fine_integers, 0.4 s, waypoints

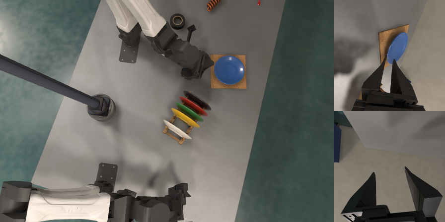R 359 -301 101, 88 3 -47, -17 95 -26, 75. L 381 224 49, 75 -10 -65, 65 -8 76, 19. Camera 270 -158 950, -3 19 -98, 99 14 0
35941,-30145,10101,-3465,20395,-1666,7500,38143,22408,4897,17976,15888,7218,1922

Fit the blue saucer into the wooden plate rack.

35940,-30149,10099,-3464,20395,-1666,7500,39853,22246,2927,17843,16052,7159,1922
